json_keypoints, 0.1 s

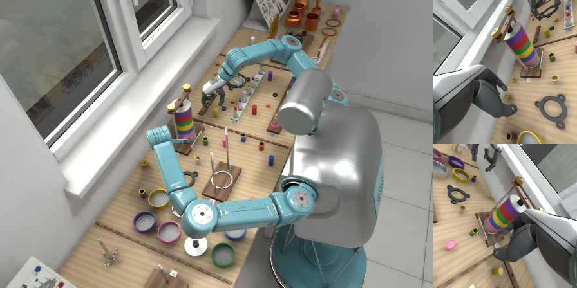R 582 -115 177, 0 -1 -100, 84 54 -1, 25, tips 14 19 124, 15 74 125, 7 44 74. L 643 183 177, 0 1 -100, -74 67 0, 25, tips 15 -19 124, 15 -74 125, 6 -44 74. Base. Camera 79 818 1177, 31 -57 -76, -91 -42 -5
{"right": {"points": [582.9, -114.1, 296.8, 563.6, -126.8, 176.9, 601.4, -102.7, 176.6], "thumb": [14.5, 19.2, 123.9], "index": [15.2, 74.5, 125.2], "middle": [6.6, 43.8, 73.8]}, "left": {"points": [642.6, 182.1, 297.0, 626.6, 197.8, 177.0, 659.5, 167.8, 177.0], "thumb": [15.0, -19.2, 124.2], "index": [15.3, -73.9, 125.1], "middle": [6.2, -43.7, 73.9]}, "base": [0.0, 0.0, 0.000]}

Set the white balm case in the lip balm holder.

{"right": {"points": [568.9, -76.5, 279.3, 551.0, -91.2, 159.4, 586.2, -63.2, 159.2], "thumb": [14.6, 19.3, 123.9], "index": [14.8, 74.6, 125.1], "middle": [6.6, 43.6, 73.6]}, "left": {"points": [659.0, 212.2, 274.9, 644.3, 229.0, 154.9, 674.7, 196.5, 154.9], "thumb": [15.1, -19.2, 124.2], "index": [15.3, -73.2, 125.1], "middle": [6.7, -43.6, 73.6]}, "base": [0.1, 0.3, 0.000]}
